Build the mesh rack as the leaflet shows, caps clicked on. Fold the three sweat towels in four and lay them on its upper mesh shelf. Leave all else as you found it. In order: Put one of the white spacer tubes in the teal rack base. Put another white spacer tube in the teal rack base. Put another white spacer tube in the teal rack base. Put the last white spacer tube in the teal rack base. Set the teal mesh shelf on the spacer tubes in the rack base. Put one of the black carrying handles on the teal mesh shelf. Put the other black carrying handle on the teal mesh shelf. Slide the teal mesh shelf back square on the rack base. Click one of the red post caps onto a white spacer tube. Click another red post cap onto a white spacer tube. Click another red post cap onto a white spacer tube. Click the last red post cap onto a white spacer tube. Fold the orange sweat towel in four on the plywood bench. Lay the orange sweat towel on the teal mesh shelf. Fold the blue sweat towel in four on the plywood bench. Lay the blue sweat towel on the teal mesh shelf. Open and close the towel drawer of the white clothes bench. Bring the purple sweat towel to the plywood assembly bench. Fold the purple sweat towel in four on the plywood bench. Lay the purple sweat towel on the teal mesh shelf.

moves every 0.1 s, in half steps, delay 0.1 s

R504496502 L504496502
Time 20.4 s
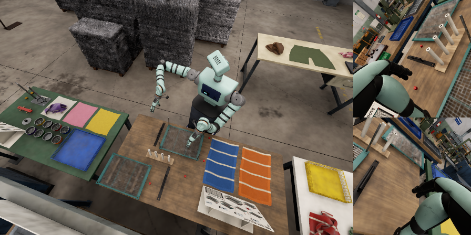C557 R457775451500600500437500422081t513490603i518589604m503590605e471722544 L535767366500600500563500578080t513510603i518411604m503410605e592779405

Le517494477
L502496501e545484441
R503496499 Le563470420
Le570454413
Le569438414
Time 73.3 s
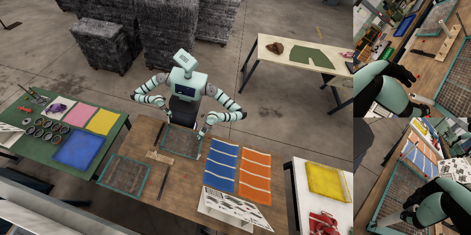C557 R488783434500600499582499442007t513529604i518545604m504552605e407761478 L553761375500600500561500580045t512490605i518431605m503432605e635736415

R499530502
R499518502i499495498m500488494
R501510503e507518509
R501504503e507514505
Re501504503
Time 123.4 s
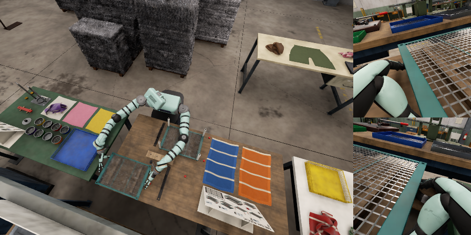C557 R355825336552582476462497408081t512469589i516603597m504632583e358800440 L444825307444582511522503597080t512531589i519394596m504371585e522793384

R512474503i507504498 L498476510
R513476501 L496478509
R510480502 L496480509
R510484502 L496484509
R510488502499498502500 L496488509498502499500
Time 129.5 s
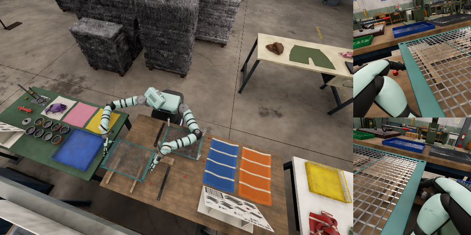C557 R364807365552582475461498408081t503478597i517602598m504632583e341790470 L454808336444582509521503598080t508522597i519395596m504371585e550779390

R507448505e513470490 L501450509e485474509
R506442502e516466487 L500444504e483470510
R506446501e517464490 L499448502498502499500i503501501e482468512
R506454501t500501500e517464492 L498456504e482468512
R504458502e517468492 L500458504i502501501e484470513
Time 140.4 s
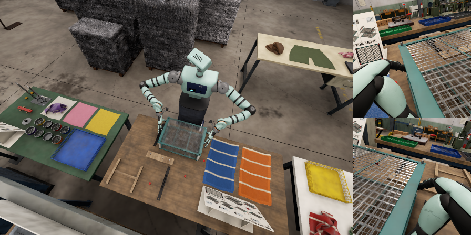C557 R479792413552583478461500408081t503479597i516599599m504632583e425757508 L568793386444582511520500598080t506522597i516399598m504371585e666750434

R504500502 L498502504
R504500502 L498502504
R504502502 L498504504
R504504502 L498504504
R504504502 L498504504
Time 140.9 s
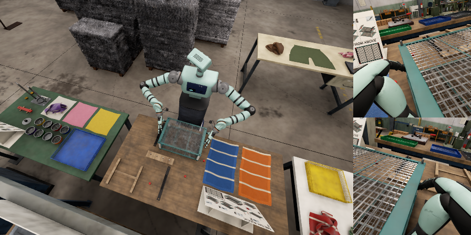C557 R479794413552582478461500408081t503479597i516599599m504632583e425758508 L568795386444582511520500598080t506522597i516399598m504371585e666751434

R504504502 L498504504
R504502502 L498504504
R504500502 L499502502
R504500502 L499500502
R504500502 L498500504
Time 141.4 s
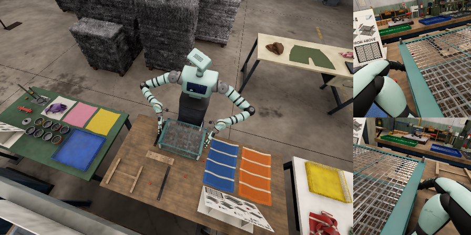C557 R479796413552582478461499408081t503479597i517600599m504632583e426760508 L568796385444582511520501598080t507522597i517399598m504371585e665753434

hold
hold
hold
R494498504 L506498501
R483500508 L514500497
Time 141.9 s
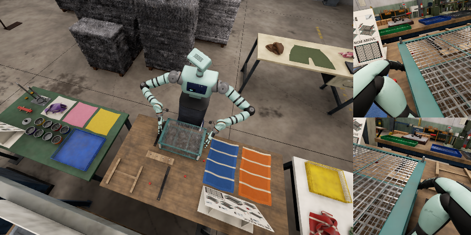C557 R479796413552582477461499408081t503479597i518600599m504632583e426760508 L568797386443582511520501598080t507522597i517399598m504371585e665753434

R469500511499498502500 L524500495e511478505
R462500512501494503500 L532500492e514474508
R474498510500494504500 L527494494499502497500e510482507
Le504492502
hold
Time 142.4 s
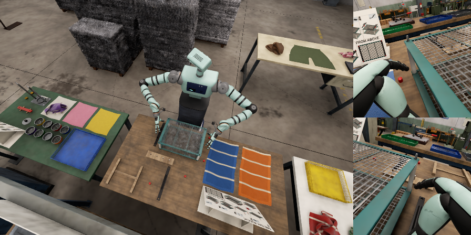C557 R472797416551584479465498406081t503479597i520599600m504632583e424755513 L575797384445582511521501598080t508522597i519399598m504371585e668748436

hold
R501498503 Lt500499501i500501501m500501501
Lt502497502i500504502m500507507
Lt503493504i499508504m500519514
Lt504490505i499510505m500530516
Lt504491505m500531513
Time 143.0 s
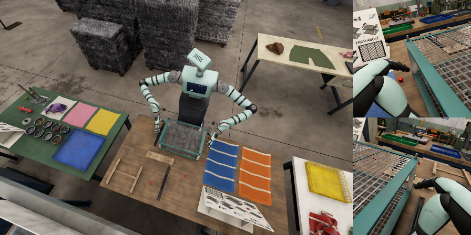C557 R472797416551584479465498406081t503479597i520599600m504632583e424755513 L574797384445583512521501598080t509520599i519403600m504379593e668748436

Lm500521506
Lt501497501
hold
hold
Ri500499500m500499501
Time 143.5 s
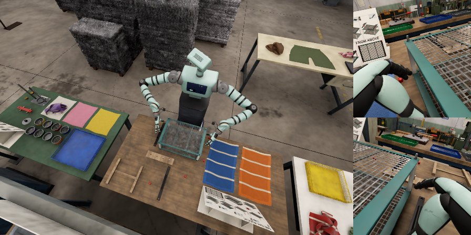C557 R472797416551584479465498406081t503479597i520599600m504632583e424755513 L574797384445583512521501598080t513510603i518410604m504410605e668748436

Rt503502502i499497502m500495506
Rt504506504i498494503m500478517
Rt506509505i498492504m500469519
Rt506508505m500467515
Rt506505503
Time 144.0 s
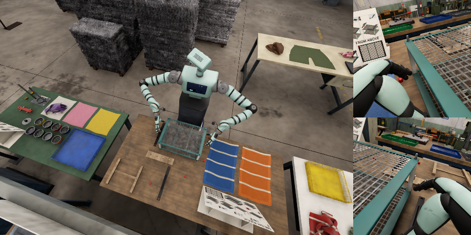C557 R472797416551584479465498406081t507484600i518593603m504612599e424755513 L574797384445583512521501598080t513510603i518410604m504410605e668748436

Rm500489503
hold
Rm500498500
hold
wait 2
R497498501499496502500t500503501i500497501m500497500 L504496500t500492501i500503501m500503500
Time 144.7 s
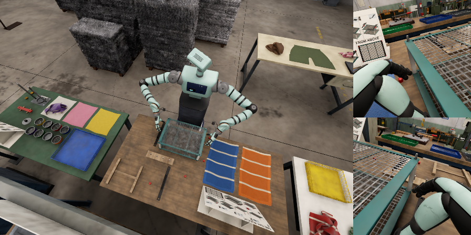C557 R472797416551584479465498406081t513489603i518590604m504590605e424755513 L574797384445583512521501598080t513510603i518410604m504410605e668748436

R493496501501492503500t500508501i500492501m500491500 L509492499t500486501i500508501m500509500
R488496503502486505500t500511501i500489501m500488500 L514486497t500484501i500511501m500513500
R483498504501482507500t500512500i500487500m500488500 L519484497t500486500i500513500m500513500
R481498503501480509500t500512500i500489500m500488500 L521484496t500493500i500511500m500512500
R481498503501480509500t500512500i500488500m500488500 L521482496t500494500i500512500m500512500
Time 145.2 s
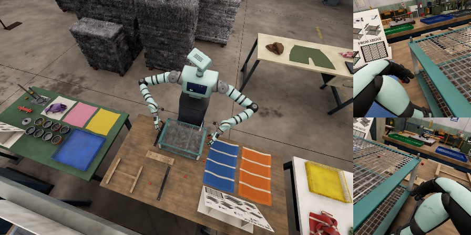C557 R469797416549586485474498403066t513500604i518578605m504578605e423751513 L577795383445583511521501598059t513494604i518422605m504422605e670745437

R481494503501480509500t500512500i500490500m500489500 L521480496499502497500t500495500i500501500m500501500
R481496505501478507500t500506500i500497500m500499500 L519480497498502495500t500488499i500504500m500501500
R481496503501478507500t500501500i500499500m500499500 L513480499498504495500t500498500i500503500m500503500
R481498503501480509500t500499500i500499500m500499500 L510482502496504494500t500496500i500506500m500504500
R480498502501480509500t500507499i500493499m500495499 L507484503497504492500t500504501i500502500m500501500
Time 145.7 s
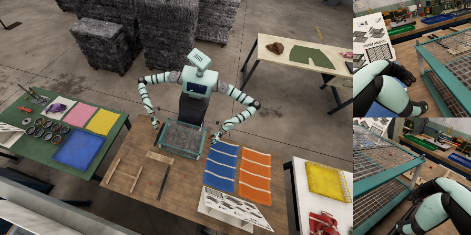C557 R463797417545589495495497400042t513513604i518566605m504568605e422746511 L583791381447584512523501597039t513484604i518432605m504431605e672739439

R481498503501478509500t500502500i500498500m500498500 L506484502497506492500m500502500
R481498503501478509500t500505500i500497500m500498500 L506484502497506492500
R481496503501478509500t500499500i500502500 L507486503497504492500t500501500
R483498504501478509500t500499500i500501500 L507484503497504492500
R488500503501480509500 L508484501497504492500
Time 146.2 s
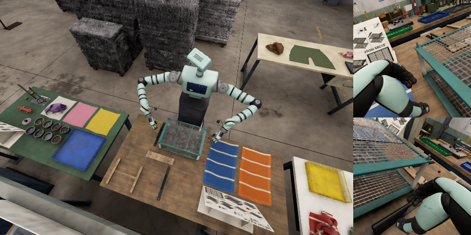C557 R458797417537593504515498401034t513517604i518562605m504564605e422747509 L585787382454588511528502596040t513487605i518434605m504434605e672735439

R496500500497480507500 L508484501497504492500
R501500498495478507500 L506484502497506492500
R503502497495478507500 L506486502497506492500
R505502498495478507500 L506484502497504492500
R504502500495480507500 L507484503497504492500
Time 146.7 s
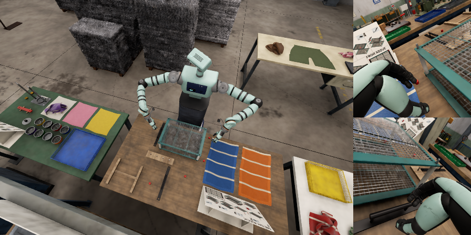C557 R456798417529595509536498407036t513515604i518564605m504564605e423750506 L587784382462592510533503595040t513487605i518434605m504435605e672732440

R503502499495480507500 L507484503497504492500
R503502497495478507500 L507484503497504492500
R503502497494478504500 L506484501497506492500
R503502499494478504500 L506486501497506492500
R504502500495480507500 L507484503496504494500
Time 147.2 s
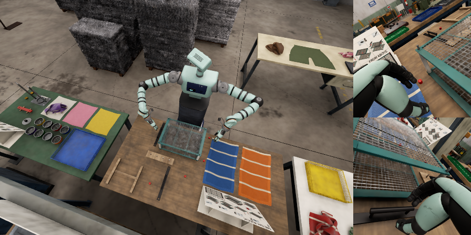C557 R456800416522597509555495416036t513515604i518564605m504564605e425753502 L589780382470595509537503593040t513487605i518434605m504435605e672729440

R504502500495480507500 L507484503496504494500
R504502500495478507500 L507484503497504492500
R503500497495478507500 L507484503497504492500
R503502497495478507500 L506484502497506492500
R504502500495478507500 L506484501497506492500
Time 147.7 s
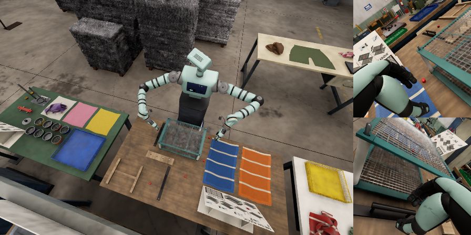C557 R457801415514599508571495430036t513515604i518564605m504564605e426756498 L591776382477597507541503591040t513487605i518434605m504435605e672726441

R503502499494480504500 L508484501497504492500
R503502499494480504500 L507484503499504493500
R503502499495478507500 L506484502497504492500
R504502500495478507500 L506484502497504492500
R504502500495478507500 L507486503497504492500
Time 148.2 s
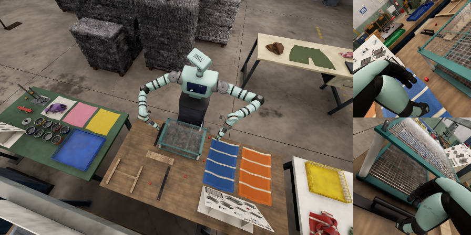C557 R457803414508600505584496446036t513515604i518564605m504564605e428757494 L592773382485599505545502589040t513487605i518434605m504435605e672724441

R503502499495478507500 L507486503497504492500
R505502498495480507500 L507484503497506492500
R508508497495480507500 L507484503497506492500
R512514497496482505500 L506484502497504492500
R524528495497488503500 L506484502497504492500
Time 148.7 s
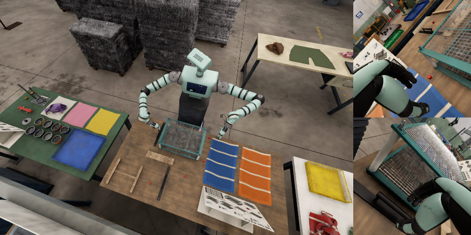C557 R459805413501600501594499465036t513515604i518564605m504564605e430759490 L595769382492600503550501587040t513487605i518434605m504435605e672723441

R532542492 L506486502497504492500
R524544495 L506488502498504495500
R512540498 L506488502498504495500
R504528502 L503490503
R501516503 L501492503
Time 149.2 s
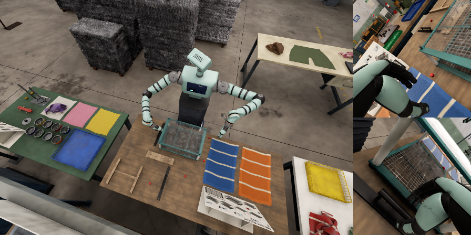C557 R464815411500600500595500470036t513515604i518564605m504564605e434765487 L596766382499600500553500585040t513487605i518434605m504435605e672721441

R501506503
L501498503
hold
hold
hold
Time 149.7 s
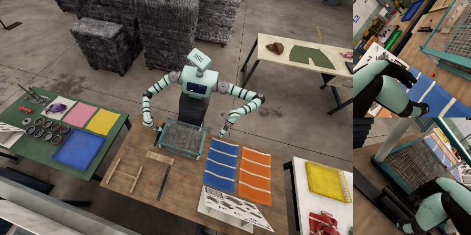C557 R464818411500600500595500470036t513515604i518564605m504564605e435767487 L597766382499600500553500585040t513487605i518434605m504435605e672721441

hold
R498498499 L500498500
L498498499
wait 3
Rt500505500i500495500m500495500
hold
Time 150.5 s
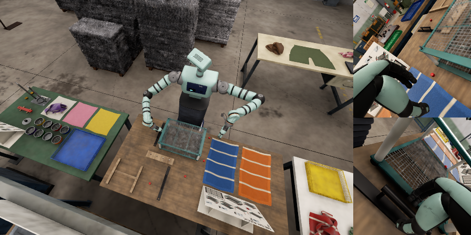C557 R464818411500600500595500470036t513515604i518563605m504564605e435767487 L596766381499600500553500585040t513487605i518434605m504435605e672721441

Ri500495500m500495500
Rt500504500i500495500m500495500
Rt500504500i500495500m500495500
Ri500495500m500495500
Rt500504500i500495500m500495500
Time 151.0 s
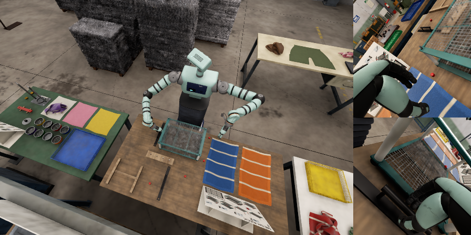C557 R464818411500600500595500470021t513522604i518555605m504555605e435767487 L596766381499600500553500585040t513487605i518434605m504435605e672721441

Rt500504500i500495500m500495500
Rt500504500i500495500m500495500
Rt500504500i500495500m500495500
Rt500504500i500495500m500495500
Rt500501500i500498500m500499500
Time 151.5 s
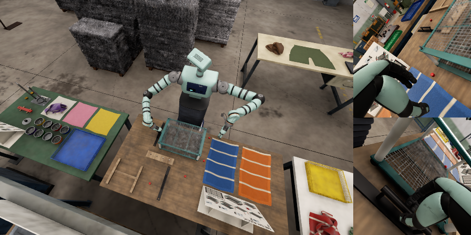C557 R464818411500600500595500470010t513526605i518549606m504549606e435767487 L596766381499600500553500585040t513487605i518434605m504435605e672721441

Rt501511497i500494497m500497498
Rt502521492i499488494m500494496
Rt503527488i499484492m500492495
hold
Ri498484493m500492496
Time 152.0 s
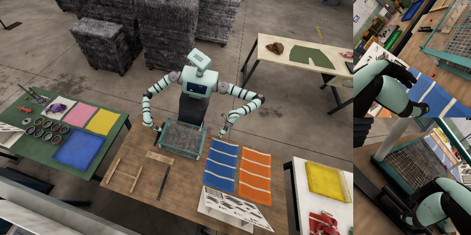C557 R464818411500600500595500470005t514529604i520546605m504547605e435767487 L596766381499600500553500585040t513487605i518434605m504435605e672721441

Rm500490496
hold
hold
R499496502i500482492m501492496
R499490502
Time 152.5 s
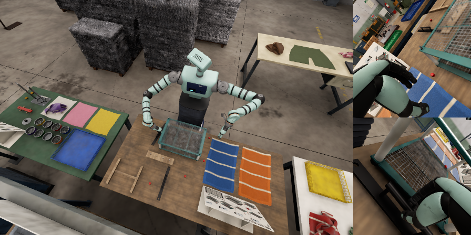C557 R464818411500600500595500470004t514530603i516547605m502546605e435767487 L596766381499600500553500585040t513487605i518434605m504435605e672721441

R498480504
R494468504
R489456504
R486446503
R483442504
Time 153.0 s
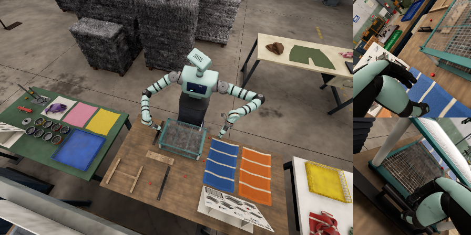C557 R462811411500600500595500470004t514530603i520546605m503547605e433764488 L596766381499600500553500585040t513487605i518434605m504435605e672721441

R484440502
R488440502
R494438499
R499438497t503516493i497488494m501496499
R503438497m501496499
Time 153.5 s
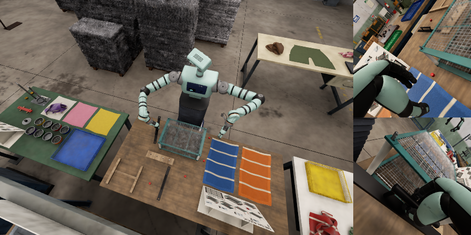C557 R459794411500600500595500470000t512539600i519541603m503541602e430755488 L596766381499600500553500585040t513487605i518434605m504435605e672721441

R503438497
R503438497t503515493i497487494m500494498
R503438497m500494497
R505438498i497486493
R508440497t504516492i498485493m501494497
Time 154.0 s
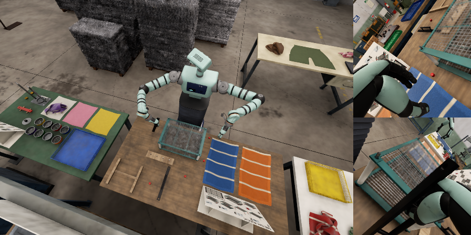C557 R460778409500600500595500470000t512540601i518541604m503541604e429746485 L596766381499600500553500585040t513487605i518434605m504435605e672721441

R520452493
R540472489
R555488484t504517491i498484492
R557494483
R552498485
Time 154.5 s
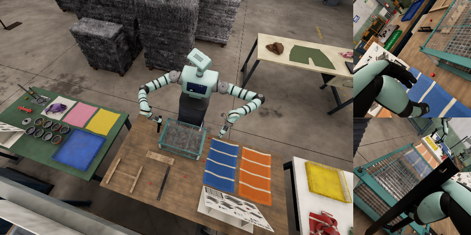C557 R470770406500600500595500470000t512540602i518541605m505541604e431742480 L596766381500600500553500585040t513487605i518434605m504435605e672721441

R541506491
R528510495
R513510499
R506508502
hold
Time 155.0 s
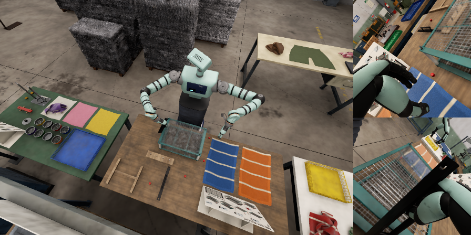C557 R478772403500600500595500470000t512540602i519540605m505541604e434744475 L596766381499600500553500585040t513487605i518434605m504435605e672721441

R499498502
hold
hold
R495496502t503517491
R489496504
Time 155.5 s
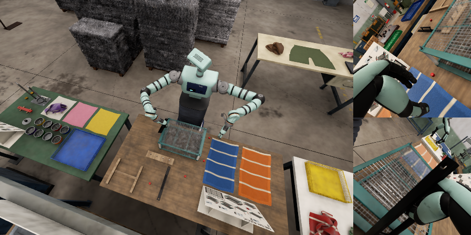C557 R478773403500600500595500470000t512540602i519540605m505541604e434745475 L596766381499600500553500585040t513487605i518434605m504435605e672721441

R483496504
R476496505
R473496506
R472496505
R472496503
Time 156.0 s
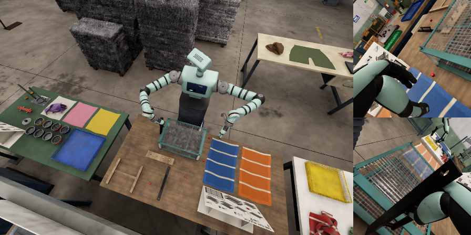C557 R472772404500600500595500470000t512540602i518540604m505541604e433744477 L596766381499600500553500585040t513487605i518434605m504435605e672721441

R472496503
R472496505
R473494506
R472494503
R471496501
